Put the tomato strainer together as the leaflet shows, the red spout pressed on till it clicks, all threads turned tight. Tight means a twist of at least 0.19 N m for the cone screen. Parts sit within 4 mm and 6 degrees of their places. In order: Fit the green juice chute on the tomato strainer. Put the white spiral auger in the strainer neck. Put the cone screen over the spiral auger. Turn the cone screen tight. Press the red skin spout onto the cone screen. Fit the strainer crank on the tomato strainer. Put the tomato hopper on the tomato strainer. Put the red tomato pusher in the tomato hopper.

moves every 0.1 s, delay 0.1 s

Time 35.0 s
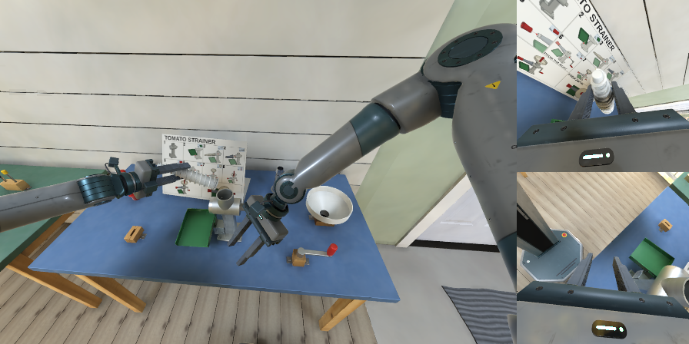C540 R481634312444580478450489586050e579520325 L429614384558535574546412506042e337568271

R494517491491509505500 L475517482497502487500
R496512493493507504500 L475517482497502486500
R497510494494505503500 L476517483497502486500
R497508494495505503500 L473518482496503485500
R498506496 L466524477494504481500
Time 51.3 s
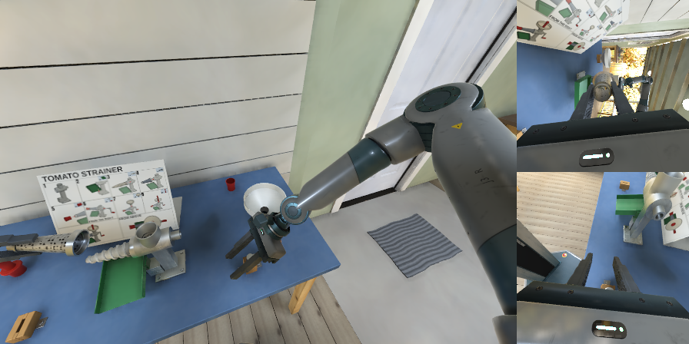C540 R478643307434571476466500594050e585537329 L345623313593520532512403523039e332554247

L513523455472497473500
L522516473481500481500
L521508488489501489500
hold
hold
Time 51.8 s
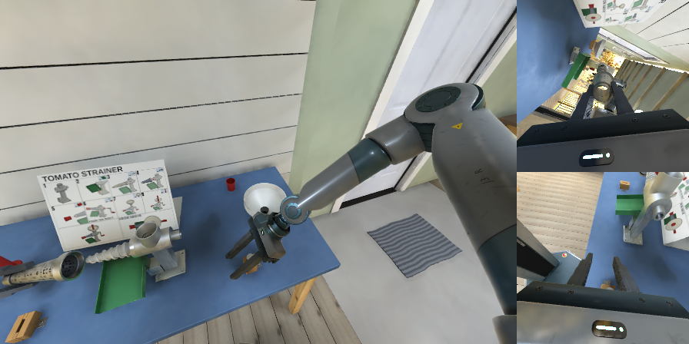C540 R478643307434571476466500594050e585537329 L350631299595501532483417553039e333564250

L503499498
hold
hold
L498499495499494504500
L495500493498488507500
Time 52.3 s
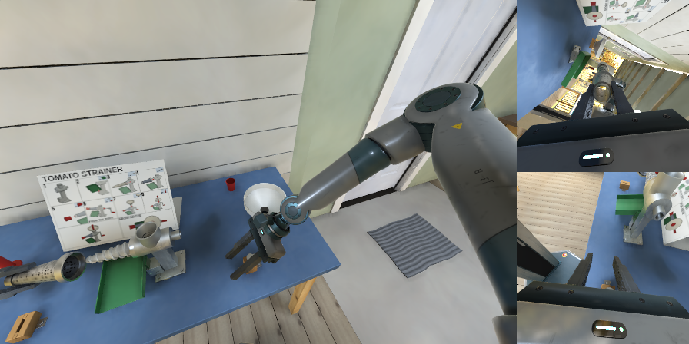C540 R478643307434571476466500594050e585537329 L351632299595501532482417554039e333564250

L497499495498487508500
L504498500499491506500
L506498503499495503500
hold
hold
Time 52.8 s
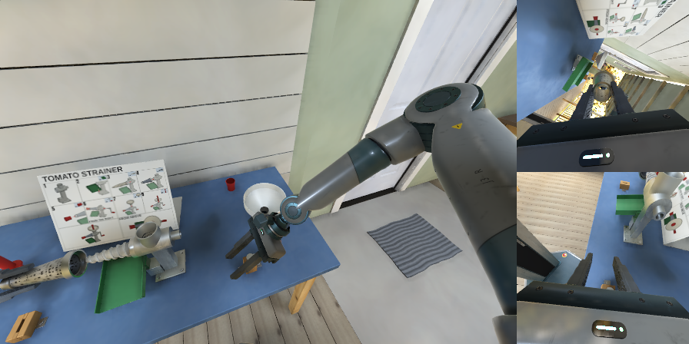C540 R478643307434571476466500594050e585537329 L351632299589509545482417553039e332554246

hold
hold
hold
L511498502501500500500
L522498507
L537498512
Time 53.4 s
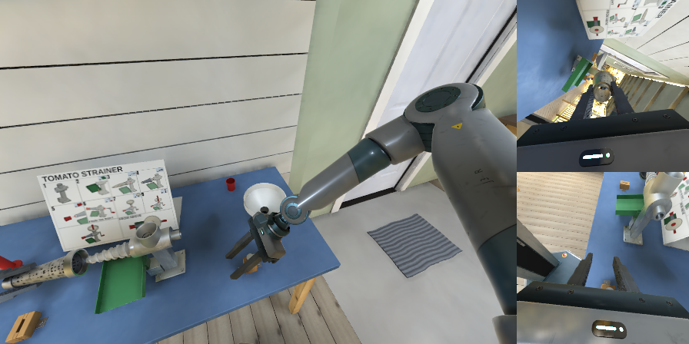C540 R478643307434571476466500594050e585537329 L352632299589509545482417553039e332553246

L548498515
L554498517500501500500
L556498518
L552498517
L546498514e500499496
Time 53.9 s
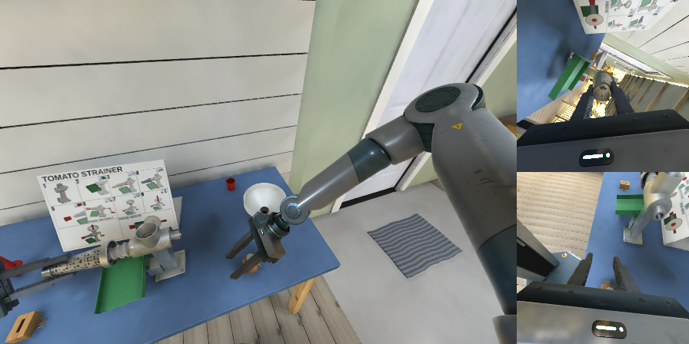C540 R478643307434571476466500594050e585537329 L372632306589509545482417553039e332549244

L534498510
L523498506502500501500
L514498504509500503500
L509499502519500506500
L506499501533501511500
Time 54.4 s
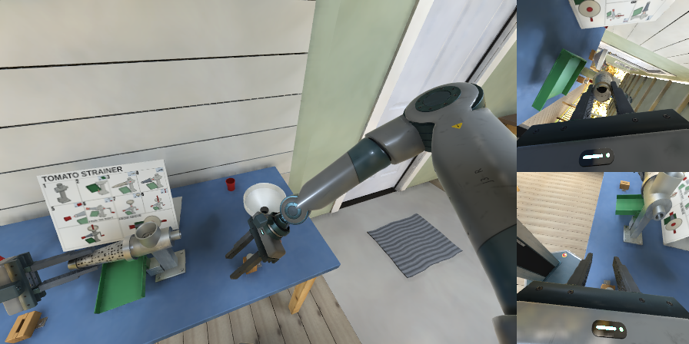C540 R478643307434571476466500594050e585537329 L384632310589509545484414548039e332548243

L504498500546501515500
L504498500554500518500
L504498500558500520500
L504498500559500520500
L504498500559500520500
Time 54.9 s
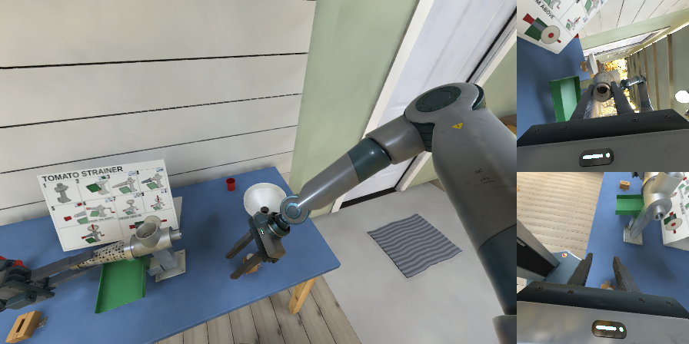C540 R478643307434571476466500594050e585537329 L384632310588497547506402483039e332554245

L504498501559500520500
L503498501559500520500
L503498501560500520500
L503498501560500520500
L503498501560500520500
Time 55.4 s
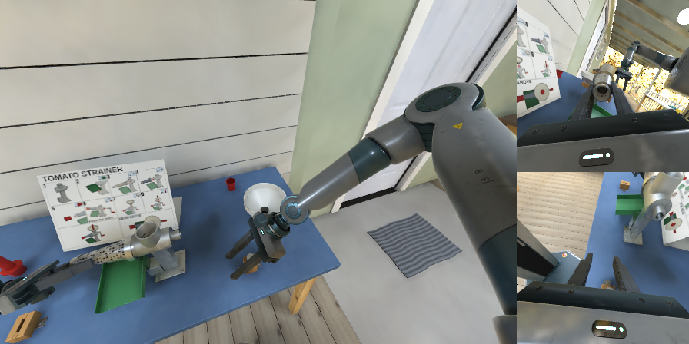C540 R478643307434571476466500594050e585537329 L384632310591486539529453416039e332563250

L503498501559500520500
L503498501559500520500
L503498500559500520500
L503498500560500520500
L503498500560500520500
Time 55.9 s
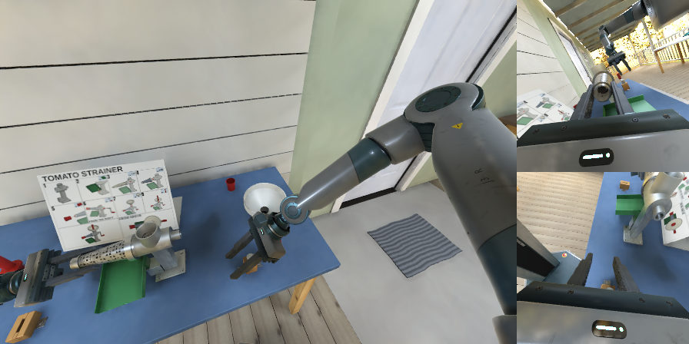C540 R478643307434571476466500594050e585537329 L384632310596485525529541413039e333567253

L503498500559500520500
L502498500559499520500
L502497500559499520500
L502497500559499520500
L502497500560500520500
